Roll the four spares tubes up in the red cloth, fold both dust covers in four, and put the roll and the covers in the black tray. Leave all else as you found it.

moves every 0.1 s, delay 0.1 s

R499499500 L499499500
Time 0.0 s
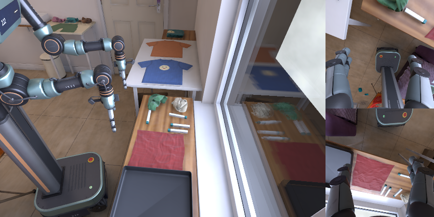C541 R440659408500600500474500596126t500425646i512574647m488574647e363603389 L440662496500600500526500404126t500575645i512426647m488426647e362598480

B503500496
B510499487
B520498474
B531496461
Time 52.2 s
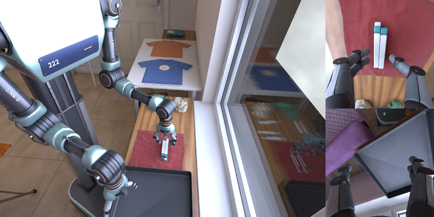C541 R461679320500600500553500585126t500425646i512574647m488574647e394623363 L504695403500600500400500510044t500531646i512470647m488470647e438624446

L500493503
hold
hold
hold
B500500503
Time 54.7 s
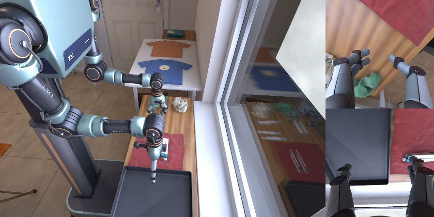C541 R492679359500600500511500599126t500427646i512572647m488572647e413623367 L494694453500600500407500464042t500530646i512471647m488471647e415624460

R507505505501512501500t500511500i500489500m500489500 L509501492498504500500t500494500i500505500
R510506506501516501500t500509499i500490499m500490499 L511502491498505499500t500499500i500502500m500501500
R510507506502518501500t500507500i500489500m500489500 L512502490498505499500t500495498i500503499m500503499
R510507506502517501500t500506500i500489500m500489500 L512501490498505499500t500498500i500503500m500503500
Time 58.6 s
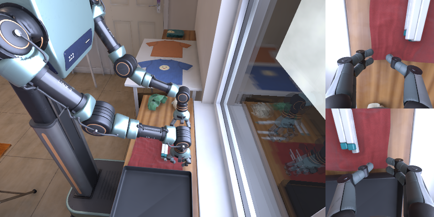C541 R520702375504599516599498489028t500477646i512522647m488522647e444614362 L526703425500599483401502511028t500523645i512478646m488478647e455613452

R496516501497501497500 L497514501502500497500
R497514501 L498512500502500498500
R498510501498500499500 L499509500502500499500
R499506500 L499507500
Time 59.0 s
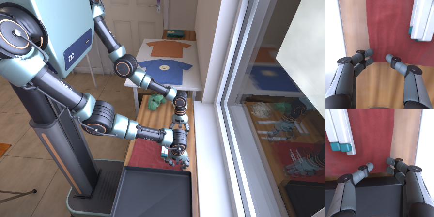C541 R519709375506599512599495488028t500477646i512522647m488522647e445614363 L526709425504599487401505511028t500523645i512478646m488478647e456612452

R499505500 L499505500501500499500
R499503500 L499502500
R499502500499500500500
hold
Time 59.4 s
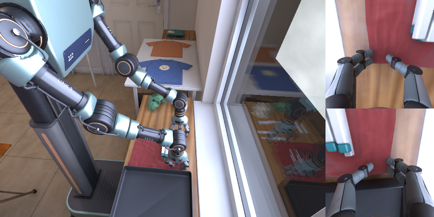C541 R519710375506599512599495489028t500477645i512522647m488522647e446613363 L526710425504599487401506511027t500522645i512478646m488478647e458611451

Lt500501501
L499502501
hold
Rt500504500i500495500m500495500 Lt500498501i500504500m500505500
R498501500 L498502501t500496501i500505500
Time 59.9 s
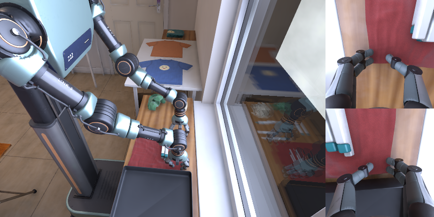C541 R519710375506599511599495489025t500478645i512520647m488520647e447613363 L526710425504599487401505511025t500522645i512480647m488480647e458611451

R497500500t500505500i500495500m500495500 L497501501m500506500
R496500500t500505500i500494500m500495500 L496501501t500495500i500505500m500506500
R496500500t500505500i500495500m500495500 L496502501t500495500i500505500m500506500
R496500501t500505500i500494500m500495500 L496501501t500495500i500505500m500506500
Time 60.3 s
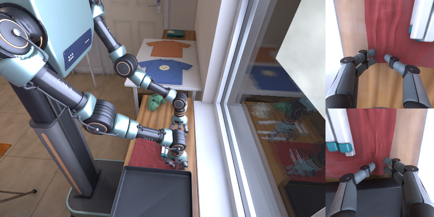C541 R518710375506599511599495489015t500482645i512514647m488515647e445614363 L525710425504599487401505511016t500518646i512485647m488486647e456612451

R496500501t500505500i500494500m500495500 L496501501t500495500i500505500m500506500
R496500500t500505500i500494500m500495500 L496501501500500500500t500495500i500505500m500506500
R496500500t500505500i500494500m500495500 L496501501t500495500i500505500m500506500
R496500501t500505500i500494500m500495500 L495501500t500495500i500505500m500506500
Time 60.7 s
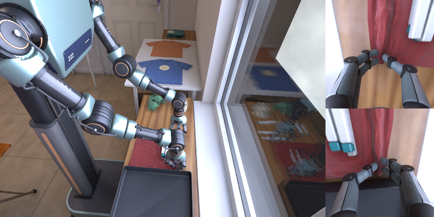C541 R517710375506599511599495489003t500488645i512508647m488510647e443615363 L524710425504599487401506511004t500513646i512490647m488493647e454613451

R495500501t500505500i500494500m500495500 L494501500t500495500i500505500m500506500
Rt500505500i500494499m500495500 Lt500494500i500505500m500505500
Rt500505500m500495500 L496502501t500494500i500505500m500505500
Rt500506500i500496499m500495500 Lt500493499i500506499
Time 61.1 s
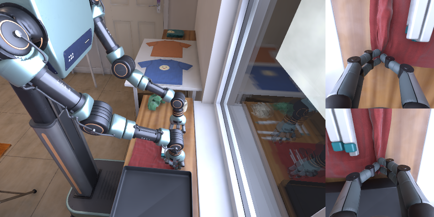C541 R517709375507599511599495489000t500492646i512504648m488506647e442615364 L523709425505599487401506511000t500509647i512495647m488496647e453614451

Rt500505498i500495498m500496499 Lt500494497i500504498m500505498
Rt500514493i500487494m500489495 Lt500485493i500510495m500512495
Rt500522487i500481490m500483491 Lt500479488i500514493m500518491
Rt500524486i500480489m500481490 Lt500477487i500515492m500520490
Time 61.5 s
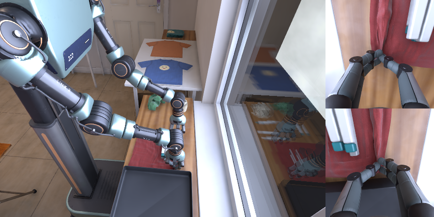C541 R517710375507599511599495489000t500493646i512503647m488504647e442615364 L523709425505599487401506511000t500506646i512500645m488497647e453614451

Rm500482491
Ri500481490
hold
R498500499 L496502502
R497498499501500499500 L496500502499500500500
R497497499501500498500 L495498502499500499500
R497496499501500498500 L495496502499500498500
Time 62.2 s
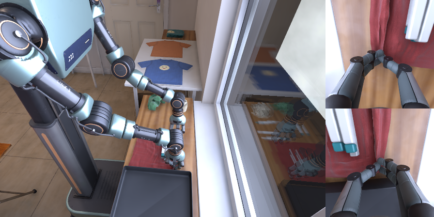C541 R516709375507599512599494488000t500493646i512503647m488504647e440616364 L523709425505599486401506511000t500506646i512501645m488497647e451615451

R498495500 L497496501499500498500
R498497500501500499500 L498497501499500499500
Li500513493
Lt500480489i500512494m500518491
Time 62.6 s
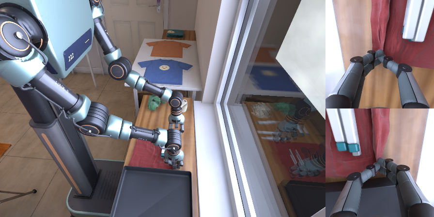C541 R515708376509599514599492488000t500493646i512503647m488504647e438617364 L522708425507599485401509511000t500505646i512501645m488497648e448616452

Lt500479488m500518490
Rt500521488i500482491m500484492 Lt500482490m500517491
Rt500517491i500486493m500487494 Lt500486493i500506497m500514493
Rt500512494i500490495m500491496 Lt500491496i500502499m500510495
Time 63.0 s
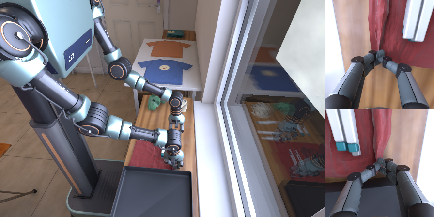C541 R516708375509599514599492488000t500493646i512503647m488504647e438617364 L522708425507599485401508511000t500504645i512503644m488497648e448616452

R499498500
R499497500501500499500 L498497501498500499500
R498496499503500497500 L497495501496500498500
R496494499505500496500 L496494501495500497500
R495492499505500496500 L496493501495500496500
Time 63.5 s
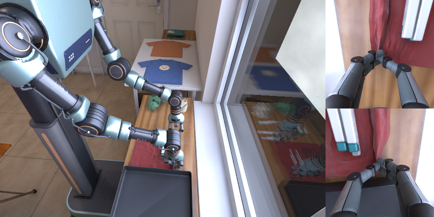C541 R516707375512598516599490488000t500493646i512502647m488504647e434619363 L521707426508598481401511511000t500504645i512502645m488497648e444618453

R496492499505500496500 L496493501494500496500
R497493499505500496500i500490496 L496493501494500497500
R497494500504500496500 L497494501495500498500
R498496500503500497500 L498496500497500498500
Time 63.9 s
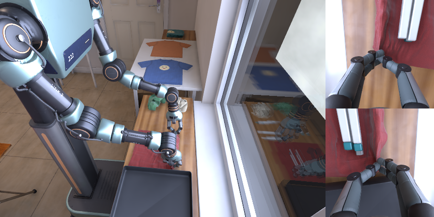C541 R514704375519595524598484487000t500493646i512502647m488504647e428621362 L520704426513595472402516509000t500504645i512502645m488497648e439620456

R498498500 L499497500
hold
hold
R497497500501500498500 L497498500499499498500
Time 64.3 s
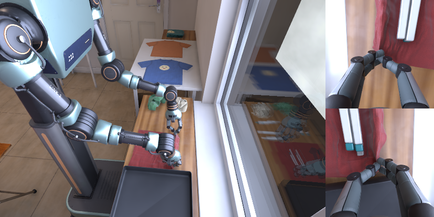C541 R514704375520595525598483487000t500493646i512502647m488504647e427621362 L520704426514595471402518509000t500504645i512502645m488497648e438621456

R495495500502500496500 L494495500498499496500
R491492500502501494500 L491492501497499494500
R489490500503501492500 L489491501496499493500
R488492501503501491500 L488492502495500492500
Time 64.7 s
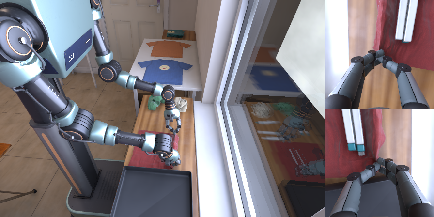C541 R511701376528592528596476485000t500493646i512502647m488504647e419623362 L517701426522592467404525507000t500504645i512502645m488497648e429623457

R489494501503501491500 L489494502496500492500
R488496501502501491500 L488496501496499492500
R487497500502501491500 L487496501497499491500
R486497501502501492500 L486497501497499491500
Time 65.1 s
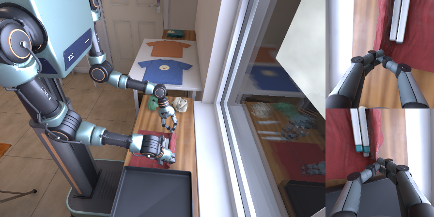C541 R507699376539587530592465483000t500493646i512502647m488504647e407624363 L513699426532587463407536504000t500504645i512502645m488497648e417624458

R486497501501501491500 L486498501497499492500
R486498501501501491500 L486499501498498492500
R487500501501501492500 L487499501498498492500
R487502501500501492500 L487501501498499491500
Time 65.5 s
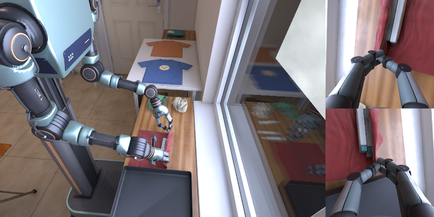C541 R502698377550581531587454481000t500493646i512502647m488504647e397623364 L507698427543581460412547501000t500504645i512502645m488497648e407623459

R488504501500502491500 L488504501499499491500
R488506501500502491500 L488507501499498492500
R488508501500501492500 L488508500499498492500
R490509501500501493500 L489508500499499492500
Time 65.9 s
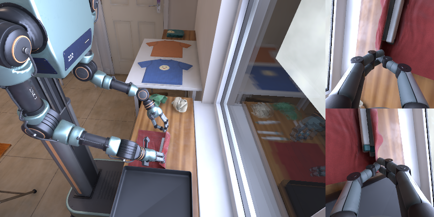C541 R497700377561574529580443479000t500493646i512502647m488504647e390622365 L503701427554574460419558498000t500504645i512502645m488497648e400622460

R491509500500501493500 L491508501499499493500
R493507500500501494500 L493508501500499495500
R495505500500501496500 L496506501500499497500
R497502500
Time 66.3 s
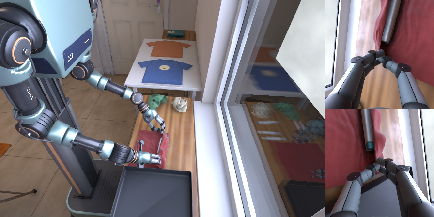C541 R494704377568568528574436478000t500493646i512502647m488504647e387621365 L500704428561568460424565496000t500504645i512502645m488497648e397622460

L499500500
hold
hold
hold
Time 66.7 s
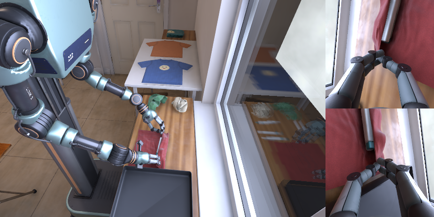C541 R494704377568568528573435478000t500493646i512502647m488504647e387621365 L499705428561568460425566496000t500504645i512502645m488497648e397622460

Rt500511495i500492496m500492497 Lt500492496i500502499m500509496
Rt500503497i500500498m500500498 Lt500500498i500494501m500501498
Rt500493498i500511499m500510499 Lt500511500i500484502m500489499
Rt500488500i500516500m500515500 Lt500516500i500482501m500484499
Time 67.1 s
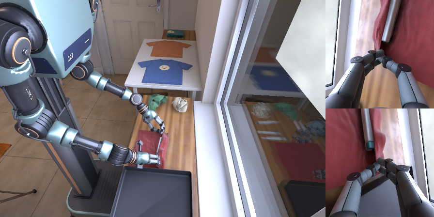C541 R494704377568568528573435478000t500492646i512503647m488505646e387621365 L499705428561568460425565496000t500505645i512501644m488497647e397622460

Rt500486500i500517500m500514501 Lt500517501i500482503m500483500
Rt500492501i500510501 Lt500509500i500490501m500490500
R499500500t500497500i500504500m500503500 Lt500503500m500496500
hold
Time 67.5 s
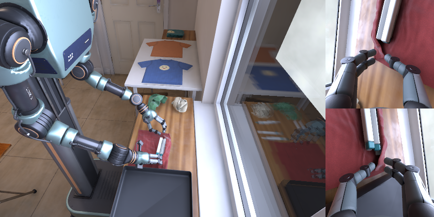C541 R494704377568568528573435478023t500479646i512519647m488519647e387621365 L499705428561568460425565496023t500521645i512482647m488481646e397622460

Lt500499500
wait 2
R498499500t500497500i500503500m500503500 L498499501t500503500i500497500m500497500
R497498500 L496498502
R494496500499500501500t500498500 L494497502500500501500i500497500m500498500
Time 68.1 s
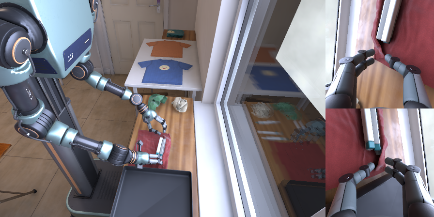C541 R493704377568568528573435478026t500478646i512521647m488521647e387621365 L499704428561568460425565496026t500522645i512480647m488479646e396621460

R492495500499500502500 L492495502
R491494501500499503500 L491494503500501503500
R491493501501499505500 L491493503500501505500
R491491501501498509500 L491492503501502508500
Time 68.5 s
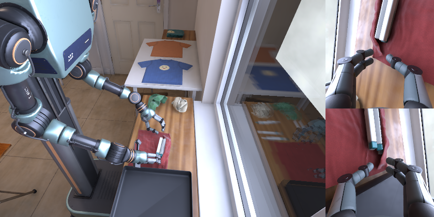C541 R490702377565570528576438479028t500477646i512522647m488522647e383620366 L496702429559570460422563496028t500523645i512478647m488478646e393621461

R490490500500497512500 L490490503502503512500
R491492499500498512500 L492491503502502512500
R493493499500499511500 L493493503501501511500
R496496500500499506500
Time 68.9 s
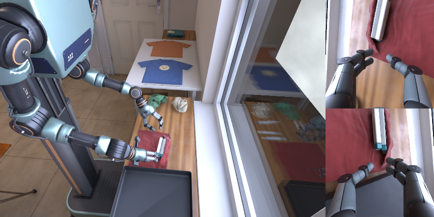C541 R486699377552580530585452481028t500477646i512522647m488522647e383620366 L492699431545580460413550500028t500523645i512478647m488478646e393620461

L499498501500501502500
hold
R500499500500500500500
hold
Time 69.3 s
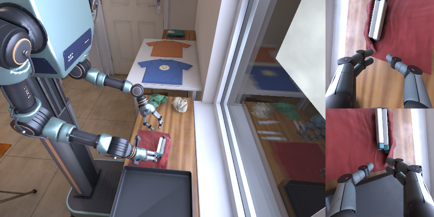C541 R485699378549582531587455481028t500477646i512522647m488522647e383620366 L491699431542581460411546501028t500523645i512478647m488478646e393621461

L500499499
R500494500e500495500 L500494500e500495499
R500486500e500487500 L499486500e500486499
R499479500e500480500 L499480500e499480499
R499477500e500479500 L499478500e500478499
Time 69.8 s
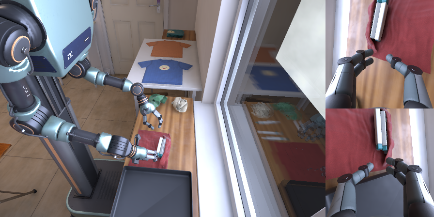C541 R485695377549581531587455481028t500477646i512522647m488522647e383615366 L491695431542581460411546501028t500523645i512478647m488478646e393616461

R499480500e501479499 L499480500e500479499
R499487500e501485499 L499486500e501485500
hold
L500499500
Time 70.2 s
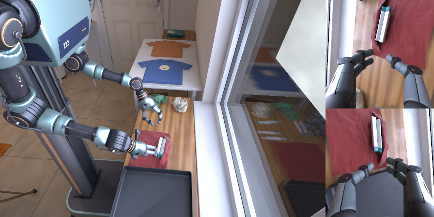C541 R485687377549582531587455481028t500477646i512522647m488522647e384609366 L491687431542581460411546501028t500523645i512478647m488478646e393609461

hold
hold
hold
R504504500500500504500 L504505498502500504500
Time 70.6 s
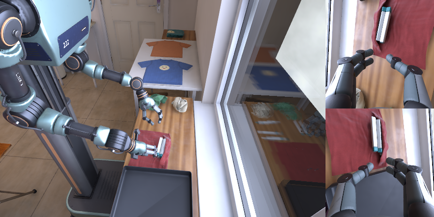C541 R485687377549582531587455481028t500477646i512522647m488522647e383609366 L491688431542581460411546501028t500523645i512478647m488478646e393610461

R509511501499499509500 L509512495503501509500
R515519501499498514500 L515519492504502513500
R518524501499497517500 L518523491504502516500
R517523500498497516500 L518522491504502515500
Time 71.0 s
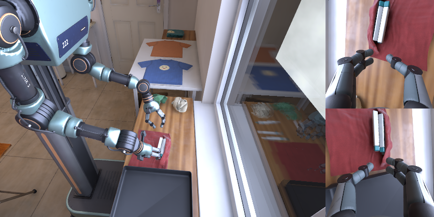C541 R490695378532589531595472484028t500477646i512522647m488522647e399612364 L496696428526590464405530505028t500523645i512478647m488478646e409612458

R514520500498498513500 L514520493504502512500
R508516501498499509500 L508516495504501508500
R503512501498500505500 L503512497503500505500
R500510502498500502500 L500510498502500502500
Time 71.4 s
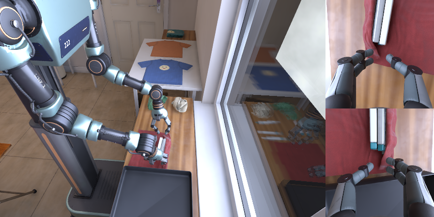C541 R495703378518594529598486486028t500477646i512522647m488522647e413612362 L501704425513594469402516508028t500523645i512478647m488478646e423612456

R499510501 L499509498501500501500
R500508501499500500500 L500509498501500501500
R500508501 L501508499502500500500
R501506501499500500500 L500506499
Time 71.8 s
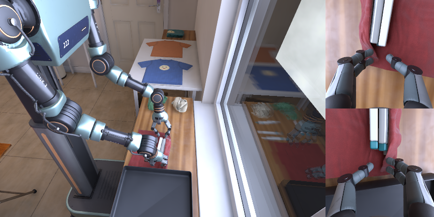C541 R495708378517595528598486486028t500477646i512522647m488522647e416612362 L501708424511595471401514509028t500523645i512478647m488478646e427611455

R500504501498500500500 L500504499501500500500
R499502501 L499502500
hold
L499501500
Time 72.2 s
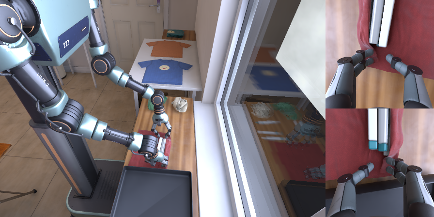C541 R495709378517595526598486487027t500478645i512522647m488522647e417612363 L501709424511595472401514509028t500523645i512478647m488478646e428611455

hold
Rt500498500
Lt500500501
Rt500494501i500504500m500504500 Lt500506501i500495500m500495500
R501500500500500501500t500484501i500512500m500513500 L500501500500500501500t500516501i500487500m500487500
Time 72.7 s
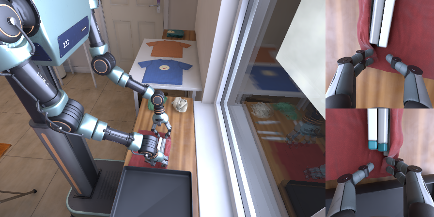C541 R495709379517595526598486487028t500477645i512523647m488522647e417612363 L501709424511595472401514509029t500523645i512477647m488477646e429611455

R502500500500500503500t500472500i500520500m500520500 L502501500500500503500t500528500i500479500m500479500
R502501500500500503500t500461498i500525500m500525500 L501501500t500539498i500475500m500474500
R501501499500500502500t500456495i500528500m500527500 L501502501501500502500t500545495i500473500m500472500
R500502499500500502500t500452490i500526500m500526500 L499503501501500502500t500548490i500472500m500472500
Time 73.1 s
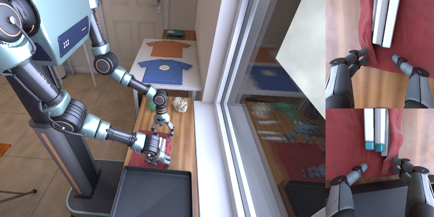C541 R497709378514595526598489487077t500450645i512544647m488544647e421611362 L503709424508596472401511509077t500549645i512455647m488455647e432610455

R501501500500500502500i500521499m500521499 L500502500t500534490i500480499
R503499500i500512499 L502499500500499501500t500517493
R502499500500500501500t500508505 L503499500t500493504
R503499499t500516509m500502500 L502499501500499501500t500484509
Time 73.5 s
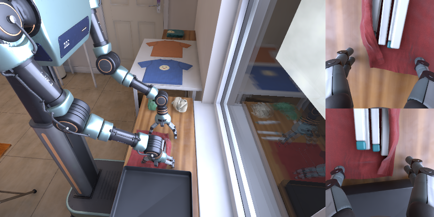C541 R497710378511596526599492487126t500410636i512568647m488568647e424611362 L503710424506596473401508508126t500589636i512432647m488432647e435610455

R503498499500501501500t500517508 L503499500t500483508
R503499500t500510504 L503499500501500501500
R502500500499500501500t500506502 L502499500501500501500t500492503
R503500500t500505501 L503500500t500493502
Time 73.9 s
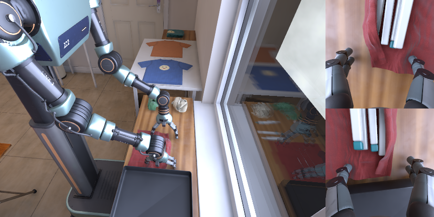C541 R499709378510596526599494486125t500427645i512569647m488569647e426610361 L505709424504596474400506508125t500574644i512431647m488432647e438609455

R503500500 L503500500500499500500t500494502
R503500499500500500500t500504501 L503500500500499500500
R503499499500501501500 L503500500500499500500t500495502
R503499499 L504500500
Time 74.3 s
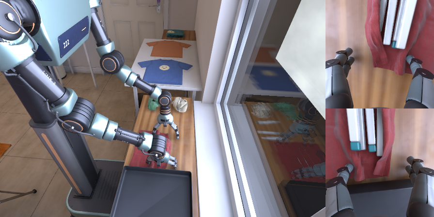C541 R500709378509596526599495486122t500430645i512569647m488569647e429610361 L506709424503596474400505507122t500570645i512431647m488432647e440608455

R503500500 L503500501
R502500500t500499500 L503500501500500500500
R502499499500500500500 L503500500501499500500
R503499499 L503500500
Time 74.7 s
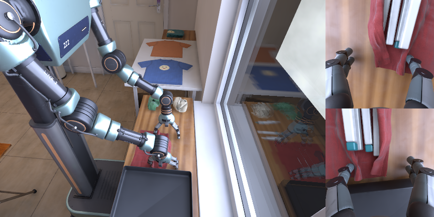C541 R502710377508596526599496485122t500430646i512569647m488569647e431609361 L508709424502597475400504505121t500569646i512431647m488432647e443608455

R503499500499500500500 L502500500
R502500500 L502500500500500500500
R502500500500501501500 L503500501500499500500
R503499499 L503500501
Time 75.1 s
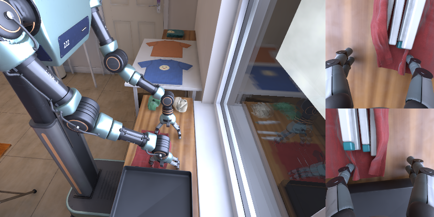C541 R503710377507597525599496485122t500430645i512569647m488569647e433608360 L509710424502597475400503505120t500569646i512431647m488432647e445607455

R503499499 L502500500t500498500
R502499500 L503499500
R502499500 L503499500500499499500t500498500
R503499500499501500500 L502500500
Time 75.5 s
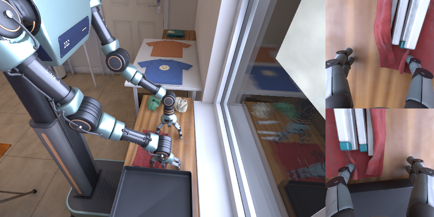C541 R505710377507597525599497484122t500430646i512569647m488569647e435608360 L511710424502597475400503504120t500568646i512431647m488432647e447606455

R503499499 L502500500500499500500t500500501
R502499499 L503499500
R502499499 L503499500
R502499499 L503499501501499500500t500499500
